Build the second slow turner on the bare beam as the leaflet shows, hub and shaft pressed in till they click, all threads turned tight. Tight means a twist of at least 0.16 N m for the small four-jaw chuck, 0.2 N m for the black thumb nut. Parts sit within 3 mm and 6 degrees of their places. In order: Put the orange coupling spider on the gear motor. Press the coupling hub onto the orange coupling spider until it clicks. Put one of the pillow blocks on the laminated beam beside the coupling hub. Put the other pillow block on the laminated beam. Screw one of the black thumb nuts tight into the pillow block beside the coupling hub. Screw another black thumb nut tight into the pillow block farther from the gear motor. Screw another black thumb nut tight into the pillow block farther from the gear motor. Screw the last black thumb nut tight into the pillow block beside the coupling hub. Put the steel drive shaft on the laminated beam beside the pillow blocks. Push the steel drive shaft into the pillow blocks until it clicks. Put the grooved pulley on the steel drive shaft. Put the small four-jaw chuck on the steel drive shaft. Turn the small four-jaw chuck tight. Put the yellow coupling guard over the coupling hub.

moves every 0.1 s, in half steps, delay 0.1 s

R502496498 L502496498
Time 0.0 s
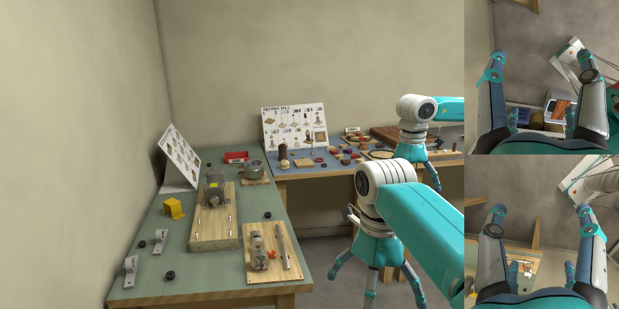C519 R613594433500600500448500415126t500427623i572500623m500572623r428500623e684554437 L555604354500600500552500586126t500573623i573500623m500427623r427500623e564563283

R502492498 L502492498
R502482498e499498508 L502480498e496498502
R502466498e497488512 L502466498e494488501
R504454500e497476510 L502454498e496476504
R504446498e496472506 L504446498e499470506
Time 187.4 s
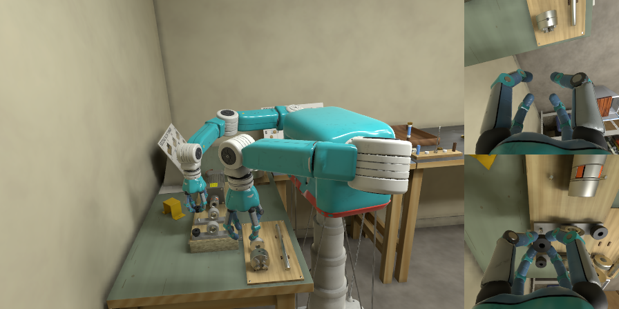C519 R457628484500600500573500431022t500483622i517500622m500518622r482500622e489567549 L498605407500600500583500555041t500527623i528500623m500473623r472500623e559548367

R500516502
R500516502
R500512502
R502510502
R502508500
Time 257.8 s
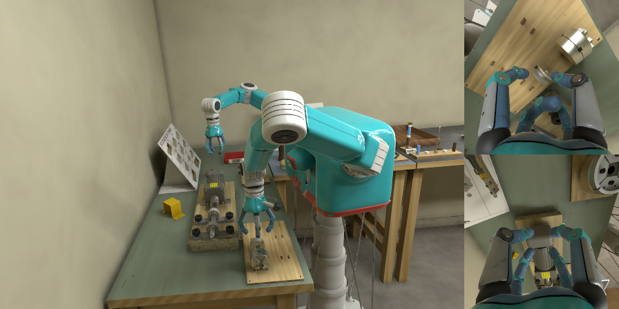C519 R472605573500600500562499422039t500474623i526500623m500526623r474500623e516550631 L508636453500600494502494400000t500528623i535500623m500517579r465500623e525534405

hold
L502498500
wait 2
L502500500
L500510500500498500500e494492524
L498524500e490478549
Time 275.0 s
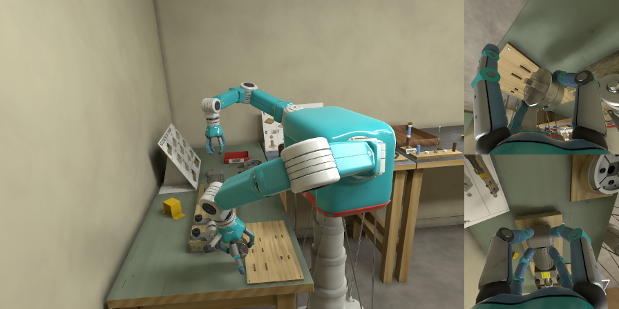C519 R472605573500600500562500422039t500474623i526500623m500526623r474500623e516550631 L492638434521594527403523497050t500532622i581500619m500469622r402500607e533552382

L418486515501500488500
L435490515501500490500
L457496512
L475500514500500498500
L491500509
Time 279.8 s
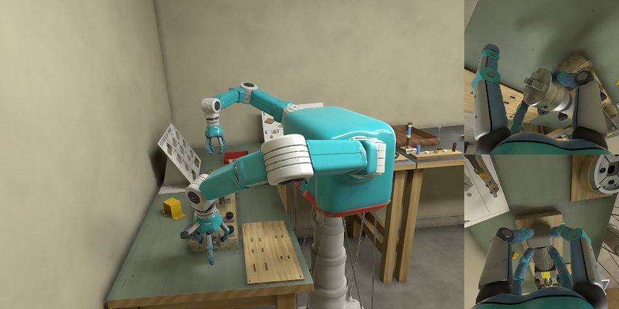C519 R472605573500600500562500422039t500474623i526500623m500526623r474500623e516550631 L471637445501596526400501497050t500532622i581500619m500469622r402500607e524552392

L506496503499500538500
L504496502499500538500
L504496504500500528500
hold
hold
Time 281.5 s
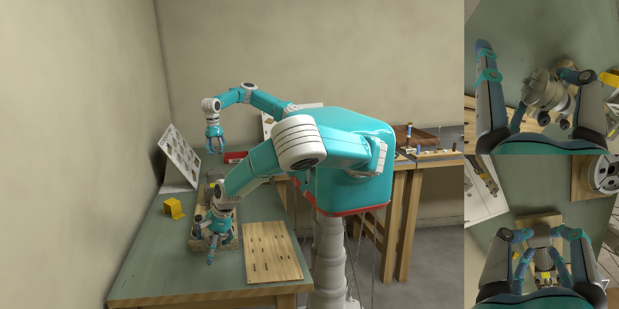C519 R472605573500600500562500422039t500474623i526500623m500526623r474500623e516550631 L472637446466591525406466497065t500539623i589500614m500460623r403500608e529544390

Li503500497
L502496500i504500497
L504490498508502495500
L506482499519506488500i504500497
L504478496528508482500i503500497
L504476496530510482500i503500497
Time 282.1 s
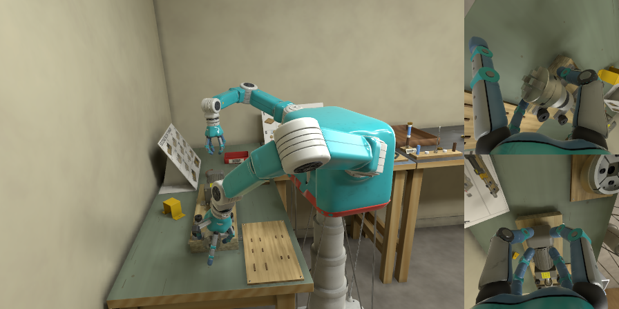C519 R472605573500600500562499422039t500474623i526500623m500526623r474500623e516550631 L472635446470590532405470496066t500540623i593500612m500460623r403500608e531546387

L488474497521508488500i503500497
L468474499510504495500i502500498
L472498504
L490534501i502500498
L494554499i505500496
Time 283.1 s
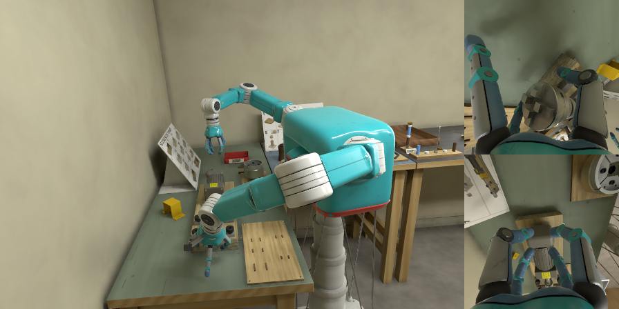C519 R472605573500600500562499422039t500474623i526500623m500526623r474500623e516550631 L469643446481586547402480497066t500540623i595500610m500460623r403500608e531560381

L520446502
L528444502t500493500
L498454502t500491500
L444468499t500489499
L434498500t500494499
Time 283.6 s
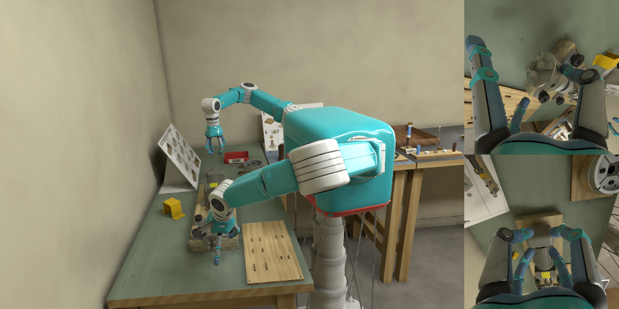C519 R472605573500600500562500422039t500474623i526500623m500526623r474500623e516550631 L476632446480586547402479497068t500542623i594500610m500461623r403500608e536552379

L470532501t500501500e477520516
L492550499
L486552499m500509500
L510544499m500511500
L552528500t500501500m500511500
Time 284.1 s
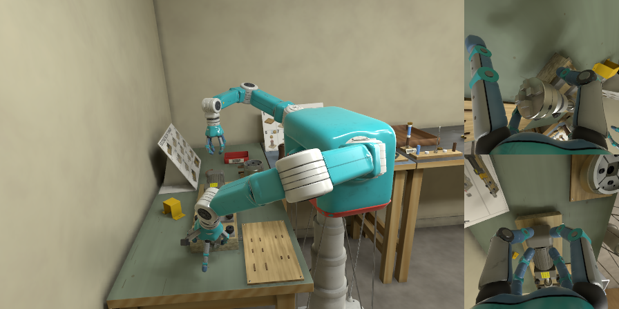C519 R472605573500600500562500422039t500474623i526500623m500526623r474500623e516550631 L467640446481586547402480497072t500539623i594500610m500454623r403500608e529559383

L560494501m500504500
L534460503m500499500
L522448502
L528446502t500493500m500498500
L528460502t500491499
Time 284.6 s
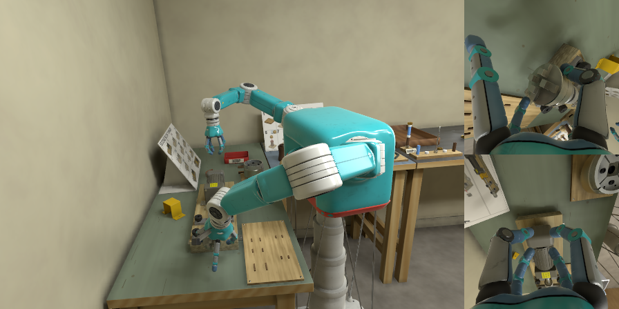C519 R472605573500600500562499422039t500474623i526500623m500526623r474500623e516550631 L475637446480586547402479497071t500547624i594500610m500462623r403500608e534554380

L520482502t500489499
Lt500490499
Lt500490499
L504502500
L474496500t500491499
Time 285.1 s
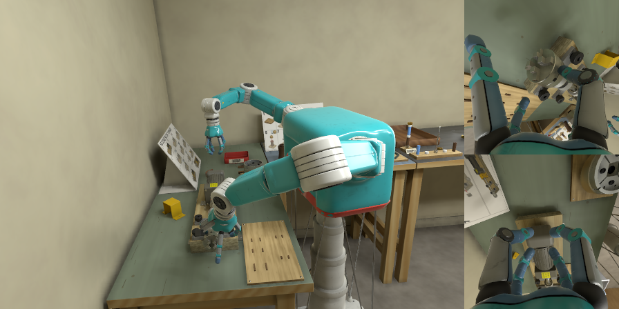C519 R472605573500600500562499422039t500474623i526500623m500526623r474500623e516550631 L478632446479586547402478497068t500542623i594500610m500461623r403500608e537551379

L432488500
L434502500t500497499
L474532500t500504501
L492550497t500506501
L484554499m500509500
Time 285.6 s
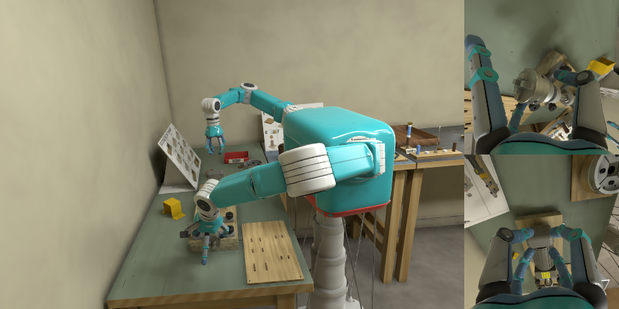C519 R472605573500600500562500422039t500474623i526500623m500526623r474500623e516550631 L468632446481587547402480498067t500534622i595500610m500453623r403500608e531556382

L508542501m500510499
L554526503m500511499e515484489
L562494501m500504500e523466486
L532462501m500499500
L520448502
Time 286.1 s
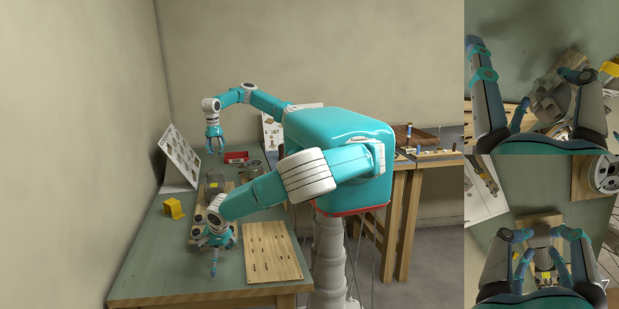C519 R472605573500600500562500422039t500474623i526500623m500526623r474500623e516550631 L474642446480586547402479497066t500543624i595500610m500463623r403500608e532557382

L528446502t500493499m500498500
L498452502t500491499
L444466499t500489499
L436498501t500495499
L472534500t500501500
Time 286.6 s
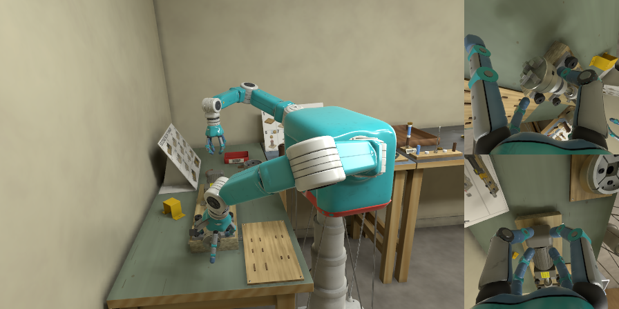C519 R473605573500600500562500422039t500474623i526500623m500526623r474500623e516550631 L472631446480586546402479497064t500538623i595500610m500461623r403500608e533552381

L490550497
L486552499m500509501
L510542501m500510500
L552526502m500511500
L560494501m500504499
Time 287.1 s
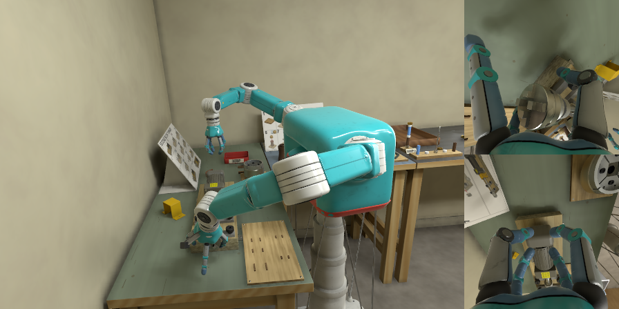C519 R472605573500600500562499422039t500474623i526500623m500526623r474500623e516550631 L468642446481586546402480497067t500539623i595500610m500458623r403500608e529560383

L532462501m500499500
L520448502
L528446502t500493499
L498452502t500491499
L444466499t500489499
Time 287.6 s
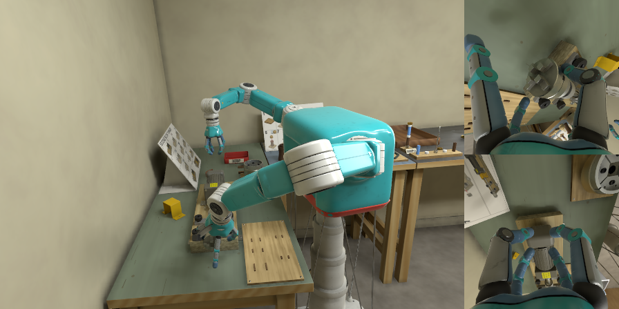C519 R472605573500600500562499422039t500474623i526500623m500526623r474500623e516550631 L476634446480586547402479497072t500547623i595500610m500461623r403500608e535552380

L436498501t500495500
L472532500t500501500e477520516
L492550497
L486552499m500509500
L508544501m500510500
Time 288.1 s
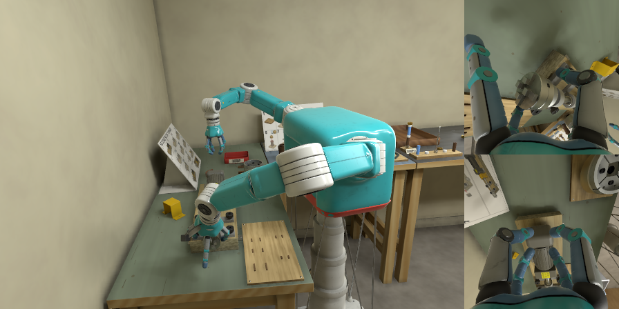C519 R472605573500600500562500422039t500474623i526500623m500526623r474500623e516550631 L468635446481587547402480498072t500538623i595500609m500453623r403500608e530556383

L552526502m500510499
L562494501m500504500
L534462501m500499500
L510464501t500497500
L506480501t500492500
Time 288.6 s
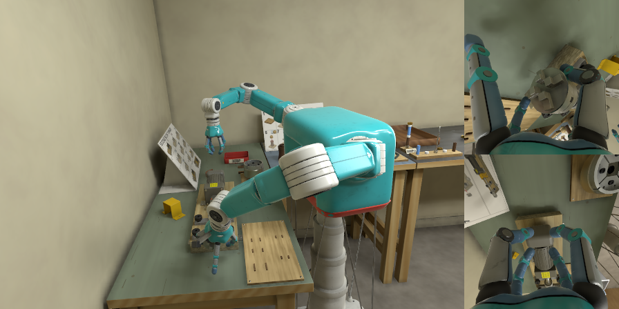C519 R472605573500600500562500422039t500474623i526500623m500526623r474500623e516550631 L475640446480586546402479497070t500546623i595500609m500462623r403500608e532555381

L508492501t500491500
Lt500490499
Lt500489499
Lt500489499
L516484501t500488499
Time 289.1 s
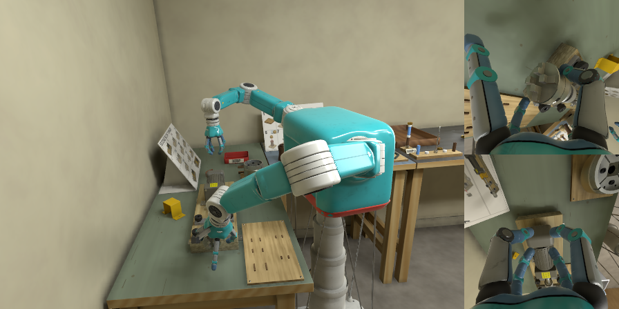C519 R472605573500600500562499422039t500474623i526500623m500526623r474500623e516550631 L475638446480586547402479497070t500545624i596500609m500461623r403500608e533554381

L528464502t500487498
L500458502t500486498
L448468500t500486498i501500499
L438498499t500493499
L470532501t500505501
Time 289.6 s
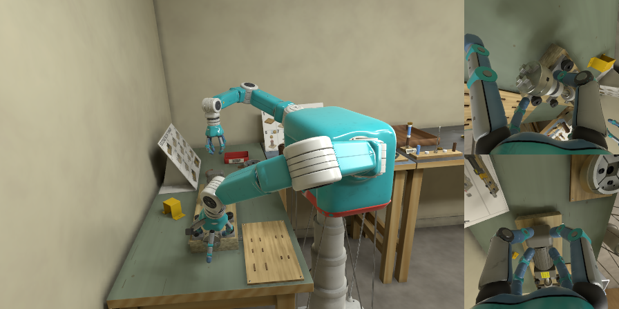C519 R472605573500600500562500422039t500474623i526500623m500526623r474500623e516550631 L469630447480586546402479497058t500532622i595500609m500460623r403500608e533552382

L490552499t500508501
L486552499t500507501m500509500
L510542501m500510500
L552526502m500510499
L560494501t500501500m500504500
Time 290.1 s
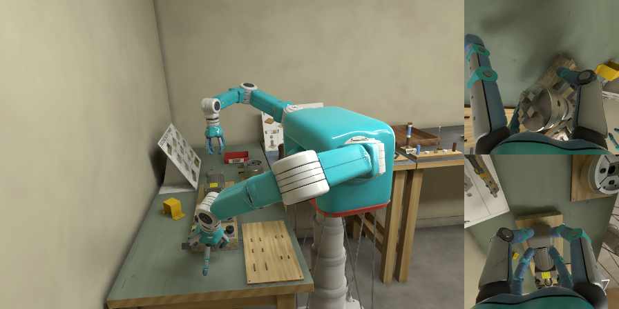C519 R472605573500600500562499422039t500474623i526500623m500526623r474500623e516550631 L469643447481586546402480497065t500539623i595500609m500460623r403500608e529559384

L534460501m500499500e519462494
L520448502
L526446502t500493499
L498454500t500491499
L446466499t500490499
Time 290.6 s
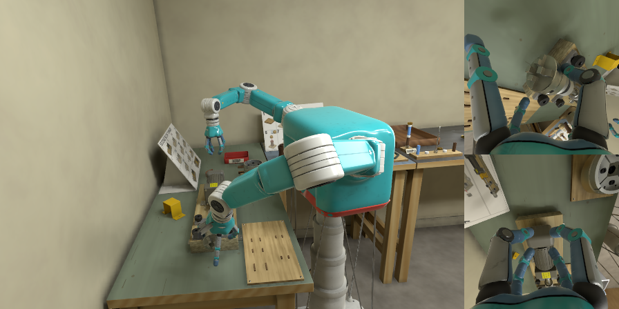C519 R472605573500600500562499422039t500474623i526500623m500526623r474500623e516550631 L476634447480586547402479497072t500547624i595500610m500461623r403500608e535551381

L436496501
L470532501t500501500
L490550497
L486552499m500509500
L510542501m500511500
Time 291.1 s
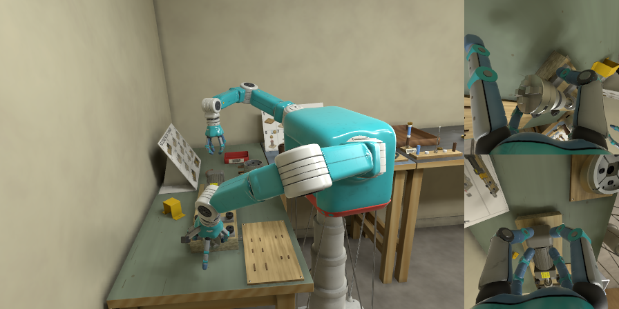C519 R472605573500600500562500422039t500474623i526500623m500526623r474500623e516550631 L468637447481587547402480497072t500539623i595500610m500453623r403500608e530556384

L552528502m500511500
L560496501m500504500
L534460501m500499500
L520446502t500497500
L528446502t500493500m500498500
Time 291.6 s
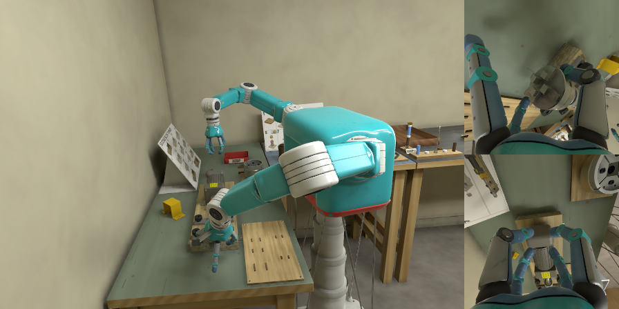C519 R472605573500600500562499422039t500474623i526500623m500526623r474500623e516550631 L475639447480586546402479497070t500546623i595500610m500462623r403500608e532554382

L512462499499500490500t500491500
L478484498500500476500t500489499
L464510499501502468500t500490499
L472526500501502468500t500494499
L488520501502500478500t500501500
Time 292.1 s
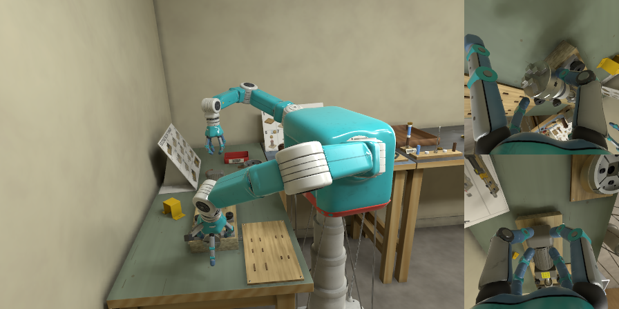C519 R472605573500600500562500422039t500474623i526500623m500526623r474500623e516550631 L472635447496589546400496497062t500536623i595500610m500461623r403500608e530555384

L500506502t500503500
L502498500500500498500t500504500
hold
hold
Lt500499500i501500499m500502500
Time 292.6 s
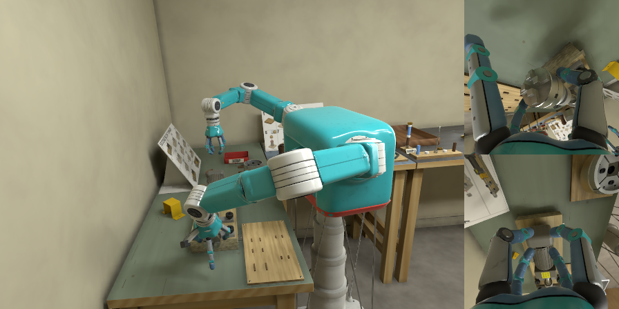C519 R472605573500600500562500422039t500474623i526500623m500526623r474500623e516550631 L471637447502588547400504497065t500539623i595500610m500461623r403500608e526559387

Lt500490500m500510500
Lt500495500m500508499r501500501
Lt500500501m500501500
Lt500493498i501500499m500511497
Lt500479493i499500501m500528489r503500502
Lt500469486i496500503m500541477r505500504
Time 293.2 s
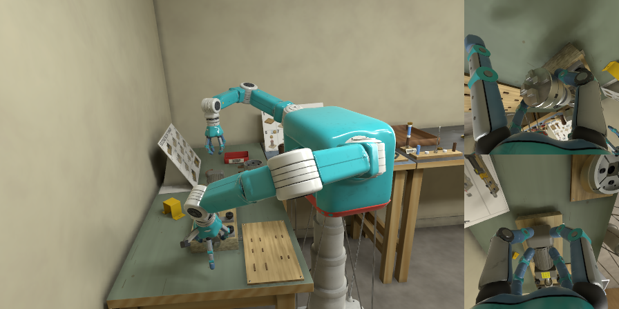C519 R472605573500600500562500422039t500474623i526500623m500526623r474500623e516550631 L471637447502588547400504497057t500535623i595500610m500465623r404500609e526559387

Lt500469485i494500504m500542475r505500504
Lt500469484i494500504m500543474r505500504
Li494500504r505500504
Li494500504r506500504
Li494500503r506500504
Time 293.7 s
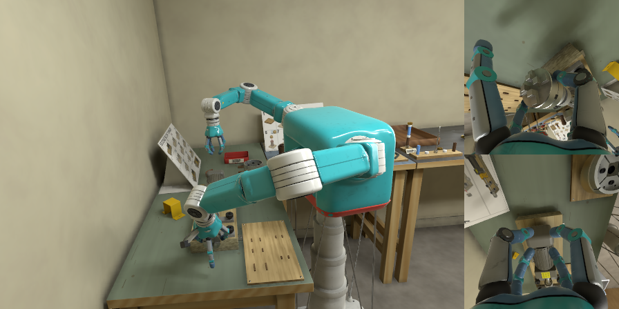C519 R472605573500600500562500422039t500474623i526500623m500526623r474500623e516550631 L471637447502588547400504497051t500532622i588500615m500468623r410500614e526559387

Lt500470485i494500503r506500504
Li494500503r505500503
L504494500
Li496500502
Li497500502r502500501
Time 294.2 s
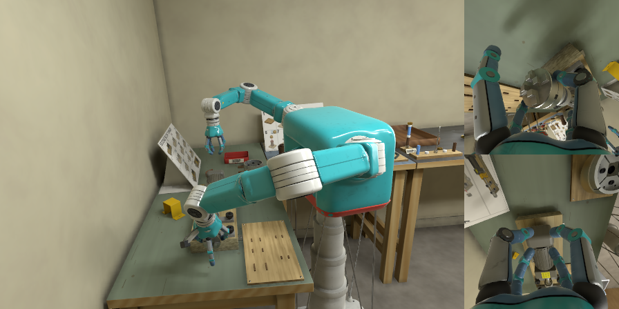C519 R472605573500600500562500422039t500474623i526500623m500526623r474500623e516550631 L471637447502588547400504497051t500532622i579500620m500468623r419500620e526559387

hold
hold
L504494500499500510500
L506494499498500520500
L506494499500500524500
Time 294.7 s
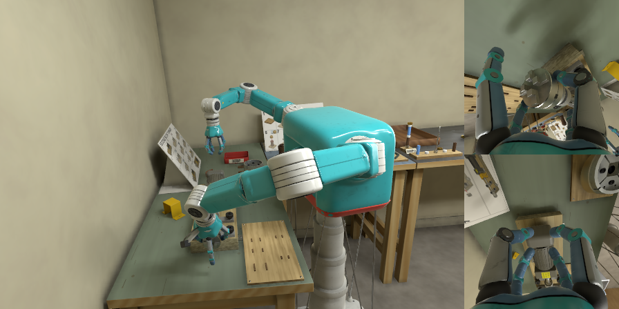C519 R472605573500600500562499422039t500474623i526500623m500526623r474500623e516550631 L471637447500589547400501497051t500532622i576500622m500468623r421500620e527558386

L504496498500500524500e517478489
L504496498500500524500
L504496498498500524500
L504496498498500524500
L504496498500500524500
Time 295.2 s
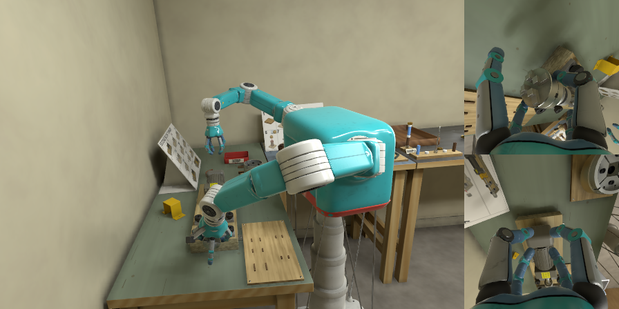C519 R472605573500600500562499422039t500474623i526500623m500526623r474500623e516550631 L472637447483587546402482497051t500532622i576500622m500468622r421500621e531553383

L504496498500500520500
L504496498499500514500
L502496498499500510500
L502496498499500508500
L502496498499500510500
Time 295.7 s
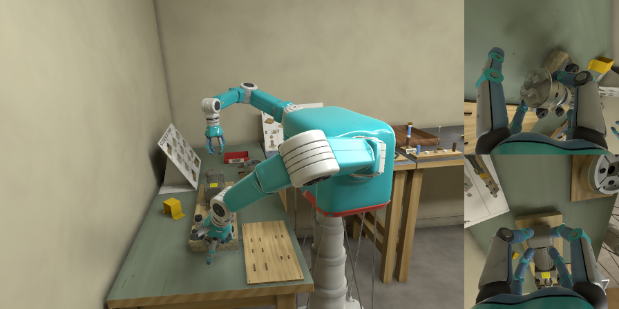C519 R472605573500600500562499422039t500474623i526500623m500526623r474500623e516550631 L472637447469583546406466498051t500532622i576500622m500468622r421500621e533549383

L502496500499500510500
L502496498499500508500
L502496498499500508500
L500496498499500508500e497488510
L502496498499500506500e499490506
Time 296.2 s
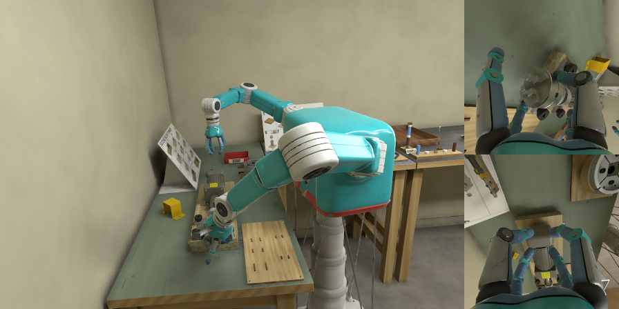C519 R472605573500600500562500422039t500474623i526500623m500526623r474500623e516550631 L472637447464581546408460498051t500532622i576500622m500468622r421500621e532546385

L504496500501500506500e500494504
L506500504501502506500e505512488
L507500507t500469485m500541476r501500501e510532475
L506498504499502506500e513538471
L502496500499500508500t500467484m500539478e514540471
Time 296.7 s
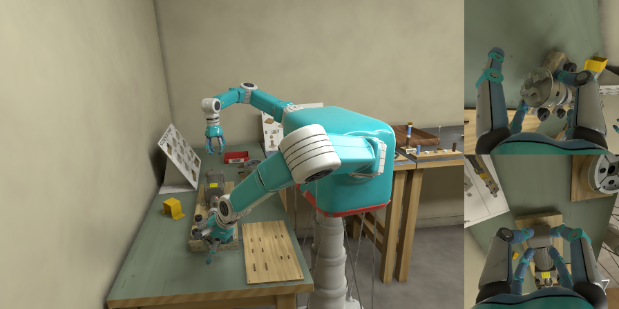C519 R472605573500600500562500422039t500474623i526500623m500526623r474500623e516550631 L472637447461580546410457497050t500534623i576500622m500470621r421500621e534548383

L498494496499500510500r498500499e516536473
L498494496499500510500e514530479
L502498500500500498500r497500498e495490508
hold
hold
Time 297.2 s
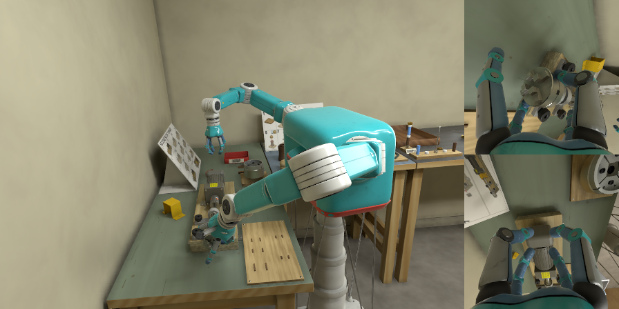C519 R472605573500600500562500422039t500474623i526500623m500526623r474500623e516550631 L473637447459579546411455497050t500534623i576500622m500470621r419500620e536553379

Lr501500500
L502498500
Rt500481500i517500500m500517500r510500501 Lr502500501
Rt500479500i524500502r518500494 Lr503500501
Ri525500502m500517500r521500490
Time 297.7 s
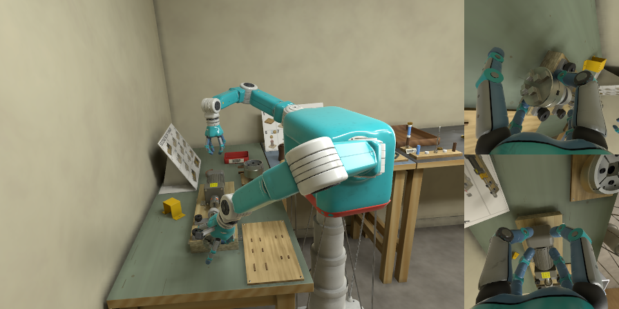C519 R472605573500600500562500422040t500474623i526500623m500527623r474500623e516550631 L473637447459579546410456497050t500534623i576500622m500470621r420500620e535552380

Ri525500498r521500488 Lr503500501
Rt500498500i525500495r519500486
Ri525500493r517500484
Ri524500491r515500483
Ri519500492r512500483
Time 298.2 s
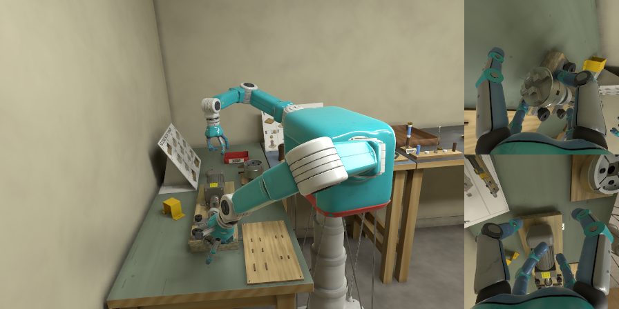C519 R472605573500600500562500422079t500454623i569500621m500546624r506500606e516550631 L473637447459579546410456497050t500534623i576500622m500470621r424500621e535552380

Ri514500493r508500485
Ri511500494r504500488
Ri509500495r501500491
Ri508500495r499500492
Ri505500496
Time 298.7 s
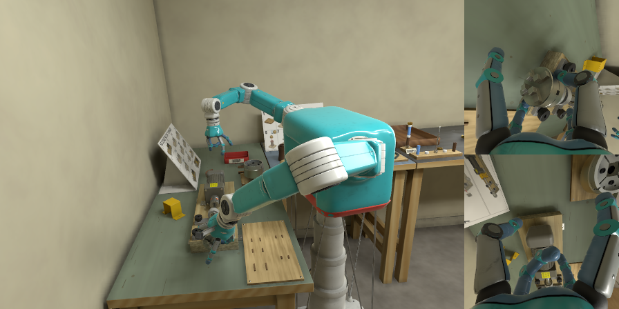C519 R472605573500600500562500422080t500454623i592500611m500546624r518500584e516550631 L473637447459579546410456497050t500534623i576500622m500470621r424500621e535552380

R500488500500498500500 Lt500480493m500524491
R498470498500492502500 Lt500498500m500503500
R493466489500478502500 Lt500501500m500499500
R484480481498458504500 Lt500502500m500498500
R472498472497440506500 L504488496t500502499m500497500
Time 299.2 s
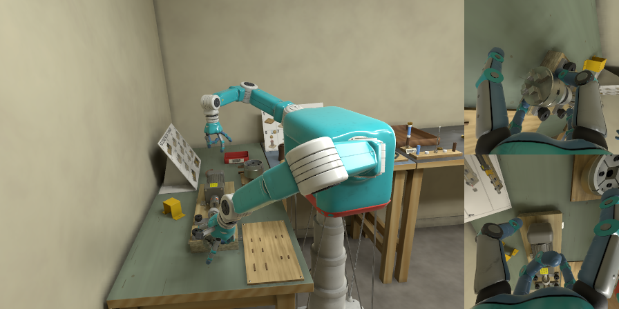C519 R471601572500600500568500427080t500454623i596500608m500546624r517500579e515549630 L473637447459579546410455497054t500536623i576500622m500469622r424500621e535552380

R467512467497426508500 L513472487t500505500i505500498m500492501r495500498
R465520465497420510500 L524454472496498498500t500505500i512500493m500492501r488500493
R465522463497418510500 L536440453491498491500t500503500i512500493r486500492
R463522463499418510500e472514476 L545432438483496483500i510500493m500496500r488500492
R463524463501420512500e472514474 L553432424474494472500i509500493r491500493
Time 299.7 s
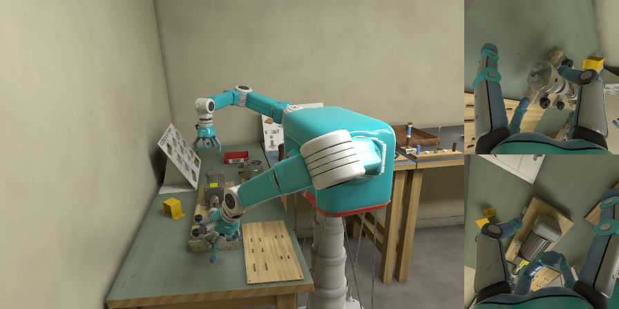C519 R462604563494600495599505485080t500454623i596500608m500546624r517500579e508553624 L477629441461581543409458498068t500542623i585500617m500461623r413500616e544547375

R465524465501420514500e474518476 L557434417467492465500i508500494
R465524465501418512500 L558434413463492463500i506500495
R463522465501418514500 L555436416465492465500r498500498
R463524463503418514500 L548444426469492467500
R463522463505418516500 L537456439474494474500
